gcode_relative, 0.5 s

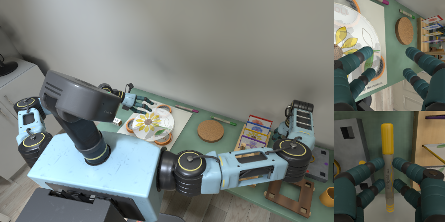R 436 -603 81, 0 1 -100, 36 93 1, 9, tips 19 -14 130, 19 12 131, -19 13 131, -19 -13 131. L 490 37 180, 20 -75 -63, -26 -66 71, 45, tips 18 30 131, 19 -31 131, -19 -29 131, -19 29 131. Base. Camera -179 -281 923, 65 21 -73, 20 -97 -10

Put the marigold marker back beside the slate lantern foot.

T1 G91 G1 X0.0 Y-0.3 Z-45.4 A0.0 B0.0 C0.0 S0.0
